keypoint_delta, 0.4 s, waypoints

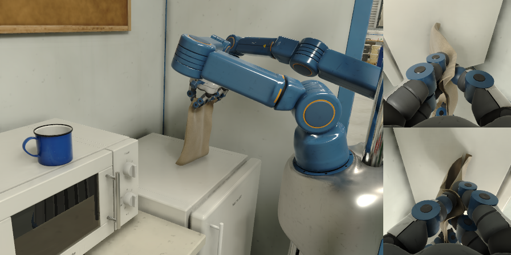R 97 302 1366, -36 93 11, 79 36 -49, 0, tips 0 1 113, 16 16 122, -22 7 119. L 35 304 1258, -27 93 24, -83 -35 43, 0, tips 0 9 116, 18 -6 119, -15 -10 120. Camera 1426, 1 31 95, 100 -5 0

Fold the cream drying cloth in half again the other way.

R502502499496499502504502497t500505495i500496499m507488494 L501502499501500499501500499t500490493i497507497m500510495
